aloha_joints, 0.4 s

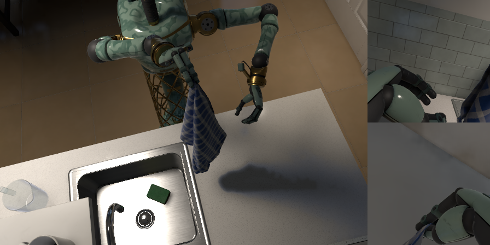R joints 139 3 84 63 25 43 -88, 503 70 1590, 94 31 -17, 16 6 99, 0, tips 9 38 104, 18 39 104, 2 43 108. L joints 41 89 139 121 72 21 -96, 447 218 1200, 36 -79 -49, -92 -37 -9, 23, tips 13 -22 104, 18 -58 105, 3 -58 105. Torso joints 836. Camera 874 36 2182, -42 -1 -91, 21 97 -11
[0.711, 1.556, 2.421, 2.116, 1.264, 0.358, -1.668, 0.29, 0.013, -0.022, 0.104, 0.018, -0.058, 0.105, 0.003, -0.058, 0.105, 2.422, 0.057, 1.459, 1.102, 0.435, 0.758, -1.534, 0.00, 0.009, 0.038, 0.104, 0.018, 0.039, 0.104, 0.002, 0.043, 0.108, 0.836]

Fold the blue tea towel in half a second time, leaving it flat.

[0.857, 1.338, 2.239, 2.088, 0.879, 0.462, -1.398, 0.30, 0.013, -0.021, 0.104, 0.018, -0.058, 0.105, 0.004, -0.058, 0.106, 2.422, 0.057, 1.459, 1.099, 0.437, 0.757, -1.535, 0.00, 0.016, 0.066, 0.088, 0.015, 0.021, 0.094, 0.005, 0.028, 0.099, 0.836]
